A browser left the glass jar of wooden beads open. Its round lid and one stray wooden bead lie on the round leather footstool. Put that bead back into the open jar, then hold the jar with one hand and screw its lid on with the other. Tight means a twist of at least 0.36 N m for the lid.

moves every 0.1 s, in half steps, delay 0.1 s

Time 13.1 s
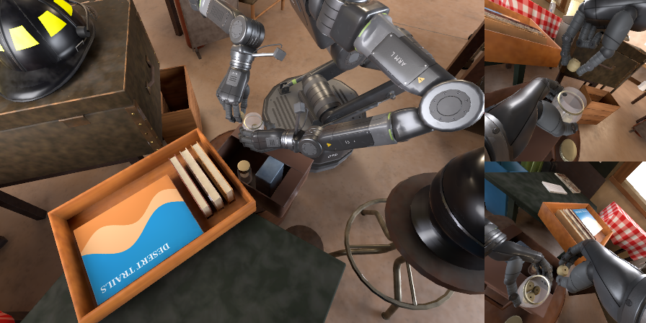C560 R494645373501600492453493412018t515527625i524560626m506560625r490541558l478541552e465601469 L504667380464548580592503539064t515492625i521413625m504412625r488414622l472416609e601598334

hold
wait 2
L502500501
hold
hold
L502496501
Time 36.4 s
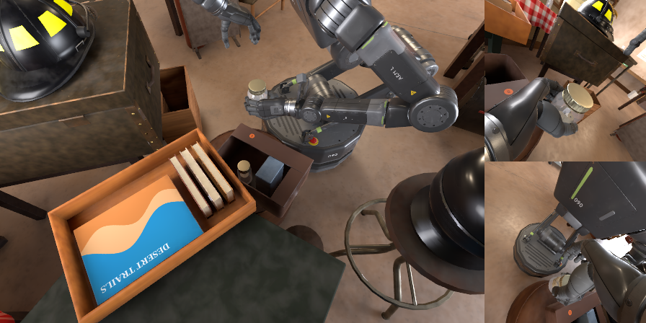C560 R495625437500600500594500534071t515504624i521589626m504589625r487589622l473589609e453587497 L512667411455536581587500549063t515493624i521415625m503415625r487415622l473413610e624617361

L587474403500464500500
L587474403500462500500
L582474407500464500500e543404569
L574476413501468503500e537436587
R502498501 L566480418501470503500e534468608
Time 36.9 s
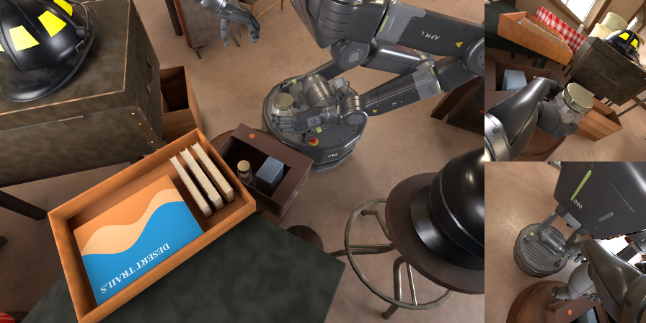C560 R494625437500600500594500534071t515504624i521589626m504589625r487589622l473589609e453587497 L532661387433537564569501572063t515493624i521415625m503415625r487415622l473413610e638592378

L566484411501466503500e529490617
L568490399500462500500e519498602
L565496389500458500500
L555502386500458500500
L544510382499456502500
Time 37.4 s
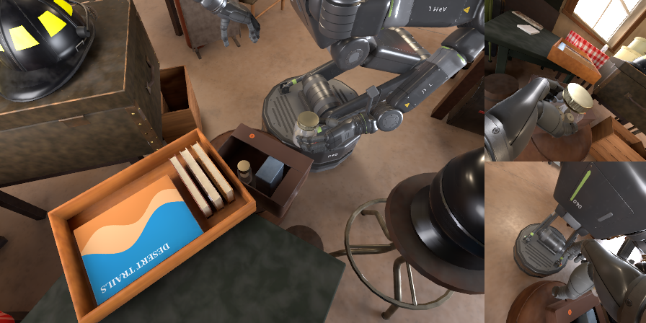C560 R494625437500600500594500534071t515504624i521589626m504589625r487589622l473589609e453587497 L547659362417537541545501589063t515493624i521415625m503415625r487415622l473413610e642591398

L531518379499456502500
L517530380499454502500
L501540383500454500500
L485548387500456500500
L473556392500460500500
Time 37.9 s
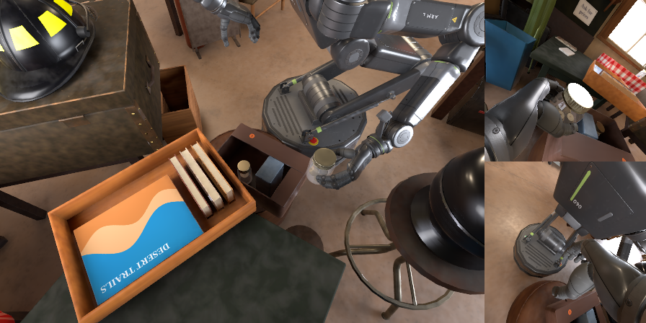C560 R494625437500600500594500534071t515504624i521589626m504589625r487589622l473589609e453587497 L552666332407536509510502600063t515493624i521415625m503415625r487415622l473413610e639611401

L461562396498460499500
L455566399498462499500
L451568402500462500500
L452572405500464500500
L454572413500464500500
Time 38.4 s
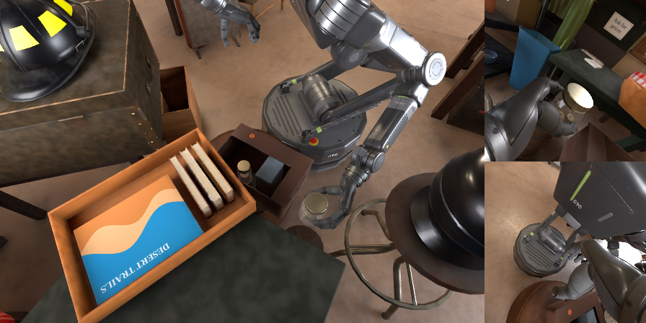C560 R494625437500600500594500534071t515504624i521589626m504589625r487589622l473589609e453587497 L543682305409535479478502598063t515493624i521415625m503415625r487415622l473413610e620645400

L458568422498468499500
L465562438499474497500
L473552454499480497500
L483536474501486498500
L491522488500492500500
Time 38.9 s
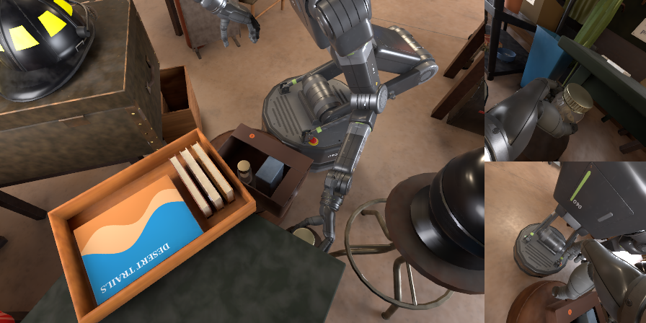C560 R494625437500600500594500534071t515504624i521589626m504589625r487589622l473589609e453587497 L536698289416536459457502590063t515493624i521415625m503415625r487415622l473413610e595664399

L496508495
L498500499
hold
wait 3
L499494502
hold
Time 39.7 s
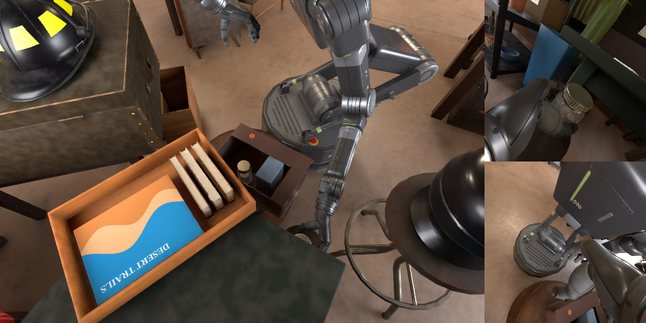C560 R494625437500600500594500534071t515504624i521589626m504589625r487589622l473589609e453587497 L535701288417536457455502589063t515493624i521415625m503415625r487415622l473413610e593665399

L501494503
hold
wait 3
L500500500502502501500
L500502500503502502500
L502504501
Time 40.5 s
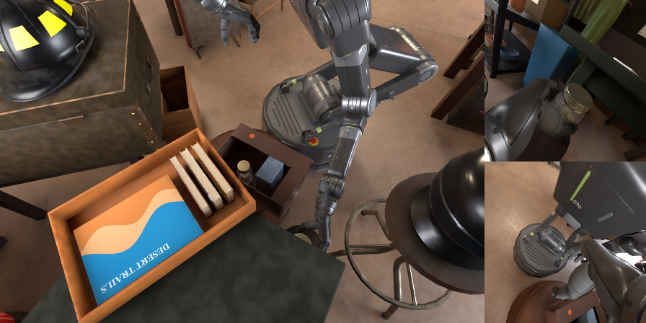C560 R494625437500600500594500534071t515504624i521589626m504589625r487589622l473589609e453587497 L534701288417536458456501590063t515493624i521415625m503415625r487415622l473413610e594664399

L502504501
L502502501
L500500500
hold
hold
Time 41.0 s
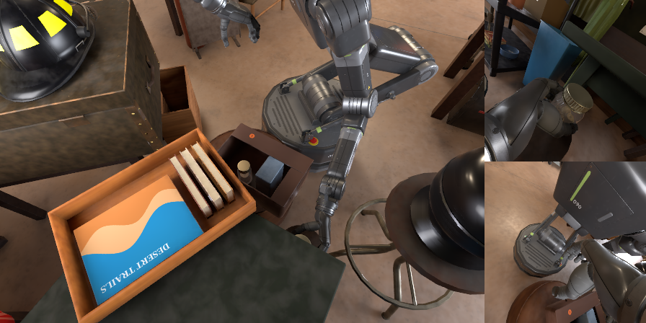C560 R494625437500600500594500534071t515504624i521589626m504589625r487589622l473589609e453587497 L535702288416536459456501590063t515493624i521415625m504415625r487415622l473413610e594664398

hold
Lt501474497i500515499m501508498r500504500
Lt500494500i500503500m500502500r500501500l500499500
Lt500501500i500499500m500499500r500499500
Lt500501500i500498500m500498500r500498500l500499500
Lt500501500i500498500m500498500r500498500l500498499
Lt500501500i500498500m500498500r500497500l500497499
Lt501506500i500494500m500494500r500494500l500493497
Lt501509500i500489500m500489500r500489500l500491496
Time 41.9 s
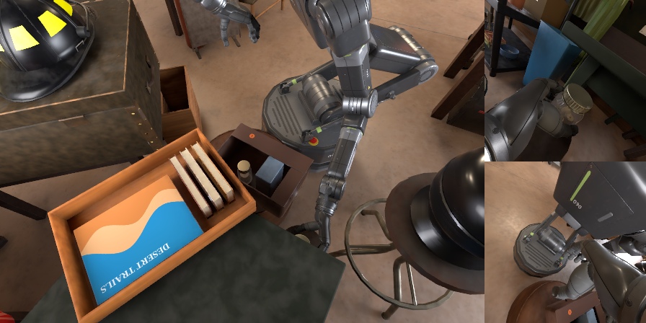C560 R494625437500600500594500534071t515504624i521589626m504589625r487589622l473589609e453587497 L535702288416536459456501590071t514497624i521411625m503411625r487411622l473411609e594664398

Lt500508500l500492497
Lt500504500i500496500m501496500
Ll499494497
Lt500499500l499497499
L503496502
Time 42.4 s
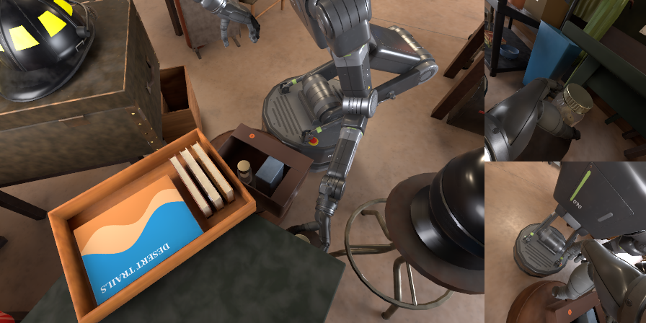C560 R494625437500600500594500534071t515504624i521589626m504589625r487589622l473589609e453587497 L535702288416536459456501590089t515506624i521401625m504402625r487401622l473403606e594664398

L514492508
L529482517
L555470530
L569456536
L574442543500502500500
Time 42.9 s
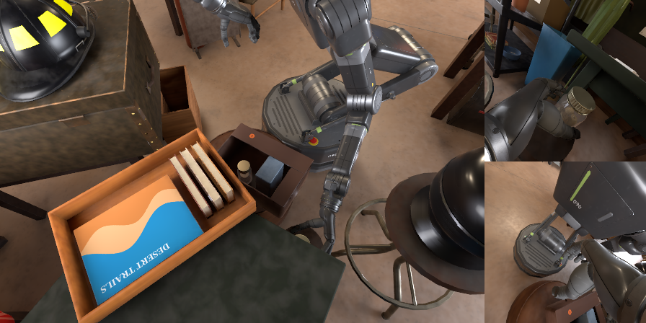C560 R494625437500600500594500534071t515504624i521589626m504589625r487589622l473589609e453587497 L542699292417536459456501590088t515505624i521402625m504402625r487401622l472401605e603660403

L561430542
L534422536500504500500
L509428528500506500500
L492446521499506502500
L490468513499506502500
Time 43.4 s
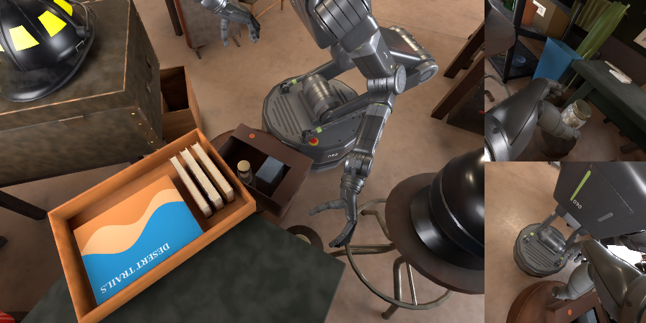C560 R494625437500600500594500534071t515504624i521589626m504589625r487589622l473589609e453587497 L551683300416537461458500591088t515505624i521402625m504402625r487401622l472401605e615650410

L494484506
L496492502
hold
hold
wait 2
L502498501
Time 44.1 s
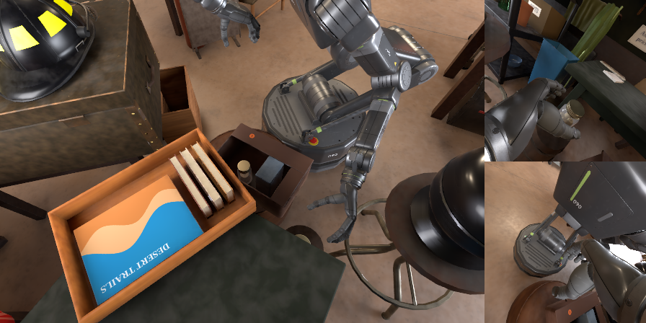C560 R494625437500600500594500534071t515504624i521589626m504589625r487589622l473589609e453587497 L550680301415536463460500592088t515505624i521402625m504402625r487401622l472401605e616649410

hold
L503498499
hold
hold
hold
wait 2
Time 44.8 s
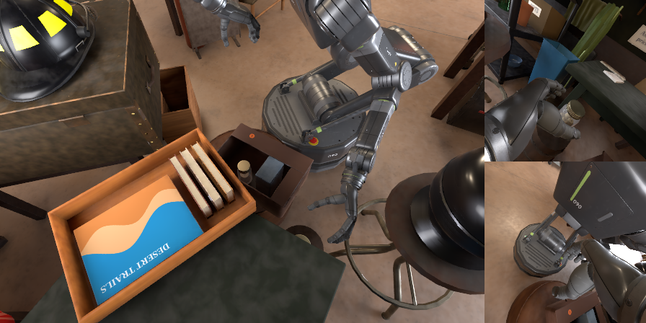C560 R494625437500600500594500534071t515504624i521589626m504589625r487589622l473589609e453587497 L550680301415536463460500592088t515505624i521402625m504402625r487401622l472401605e616649410

hold
hold
hold
hold
hold
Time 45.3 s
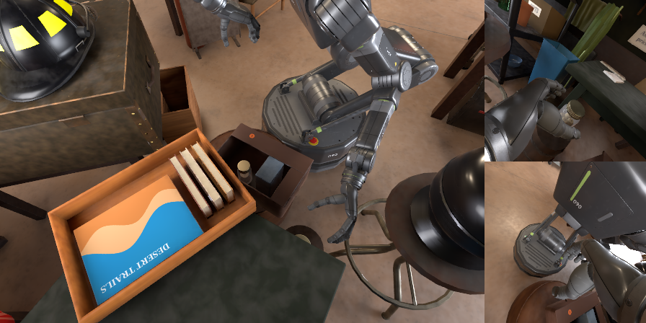C560 R494625437500600500594500534071t515504624i521589626m504589625r487589622l473589609e453587497 L550680301415536463460500592088t515505624i521402625m504402625r487401622l472401605e616649410

done
